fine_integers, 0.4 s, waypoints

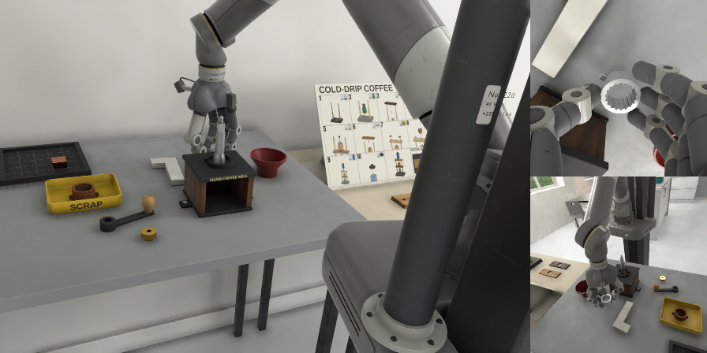R 620 306 65, 2 -2 -100, 72 -70 3, 40, tips 0 -30 176, 30 22 177, 0 33 179, -30 23 177. Camera -400 409 491, 88 -21 -43, -19 -98 9
61997,30554,6504,28690,12084,181,4006,0,-3037,17594,3034,2245,17730,0,3299,17910,-3034,2264,17735

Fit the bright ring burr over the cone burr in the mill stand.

62016,30576,7258,28684,12084,175,2491,0,-2564,17504,3034,2257,17695,0,2119,17599,-3034,2257,17661
